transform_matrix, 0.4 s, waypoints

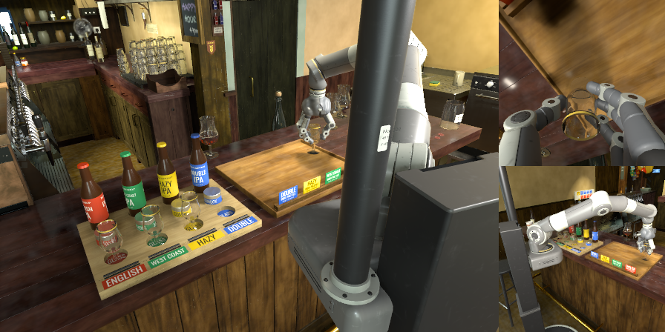R 753 -205 106, 10 -3 -99, 28 96 0, 50, tips 0 -38 176, 30 16 178, 0 35 178, -30 17 178. Base. Camera -376 403 622, 85 -25 -46, -29 -95 -4
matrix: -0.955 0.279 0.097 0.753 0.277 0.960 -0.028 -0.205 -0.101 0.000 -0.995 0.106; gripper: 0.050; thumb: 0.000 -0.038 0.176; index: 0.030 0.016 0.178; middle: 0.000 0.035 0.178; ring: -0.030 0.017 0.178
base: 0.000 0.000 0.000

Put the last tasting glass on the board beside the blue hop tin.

matrix: -0.989 0.105 0.102 0.674 0.104 0.994 -0.014 -0.082 -0.102 -0.003 -0.995 0.111; gripper: 0.035; thumb: 0.000 -0.029 0.174; index: 0.030 0.012 0.177; middle: 0.000 0.031 0.177; ring: -0.030 0.012 0.177
